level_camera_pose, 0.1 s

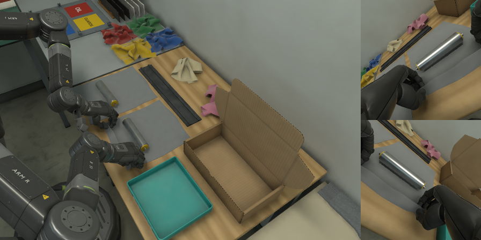R -180 828 517, 2 100 1, 84 -2 55, 7, tips 17 43 118, 21 61 123, 4 68 123, -12 69 121, -28 71 110. L -283 828 683, 2 100 1, -84 2 -55, 7, tips 17 -43 118, 21 -61 123, 4 -68 123, -13 -70 121, -28 -72 109. Base. Camera 841, 0 76 65, 100 0 0
R455707379502600501584498555007t500500500i500500500m500500500r500500500l500500500 L429707421502600501416502445007t500500500i500500500m500500500r500500500l500500500 B500500500

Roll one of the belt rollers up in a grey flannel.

R455707379502600501584498555000t500502501i500497499m500496500r500494500l500494500 L429707421502600501416502445000t499498501i500504500m500504499r500506500l500506500
